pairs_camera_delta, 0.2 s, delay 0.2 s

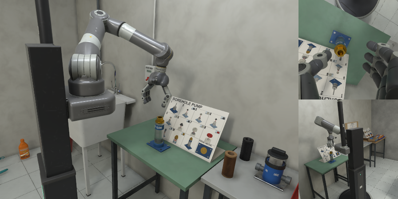R 36 11 1133, -15 93 33, -90 -26 35, 79, tips 0 -53 176, 30 50 178, 0 50 178, -30 50 178. Base. Camera 659, 4 -95 -30

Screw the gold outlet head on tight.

done
